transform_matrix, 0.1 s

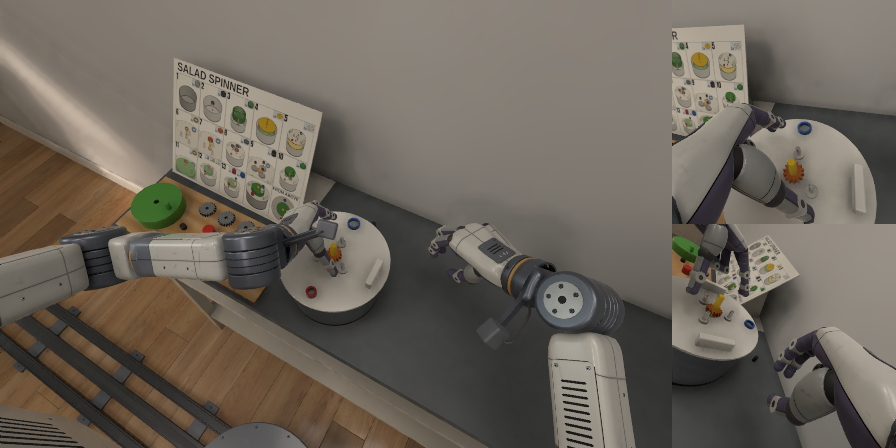R 580 -207 198, 17 30 -94, 47 81 35, 27, tips 15 26 124, 24 68 126, 6 68 125, -9 40 66, -21 39 60. L 529 -5 180, 29 -37 -88, -83 -55 -4, 96, tips 15 12 123, 23 -102 126, 6 -106 125, -10 -40 66, -21 -39 59. Base. Camera 241 -194 753, 47 29 -83, 49 -87 -2
right matrix: -0.864 0.472 0.173 0.580 0.503 0.811 0.299 -0.207 0.001 0.345 -0.938 0.198; gripper: 0.027; thumb: 0.015 0.026 0.124; index: 0.024 0.068 0.126; middle: 0.006 0.068 0.125; ring: -0.009 0.040 0.066; little: -0.021 0.039 0.060
left matrix: 0.476 -0.832 0.287 0.529 -0.745 -0.554 -0.371 -0.005 0.468 -0.037 -0.883 0.180; gripper: 0.096; thumb: 0.015 0.012 0.123; index: 0.023 -0.102 0.126; middle: 0.006 -0.106 0.125; ring: -0.010 -0.040 0.066; little: -0.021 -0.039 0.059
base: 0.000 0.000 0.000

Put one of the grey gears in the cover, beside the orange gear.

right gripper: 0.026; thumb: 0.015 0.025 0.124; middle: 0.006 0.068 0.126
left matrix: 0.438 -0.860 0.264 0.530 -0.783 -0.509 -0.358 0.012 0.442 -0.050 -0.896 0.177; gripper: 0.080; thumb: 0.015 0.000 0.124; index: 0.024 -0.092 0.126; middle: 0.006 -0.093 0.125
